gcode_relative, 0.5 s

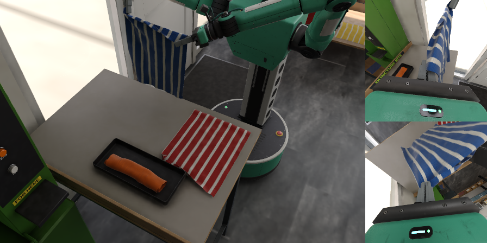R 577 -385 1274, 37 23 -90, 12 95 29, 2. L 563 -144 1207, 53 -74 -40, -84 -43 -32, 2. Base. Camera 1408 501 1941, -54 -39 -75, -59 80 0

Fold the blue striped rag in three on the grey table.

T1 G91 G1 X-12.1 Y-21.6 Z-21.5 A-1.2 B-1.0 C-1.2 S0.0
T2 G91 G1 X-24.2 Y-13.3 Z30.3 A10.8 B6.5 C1.9 S0.0
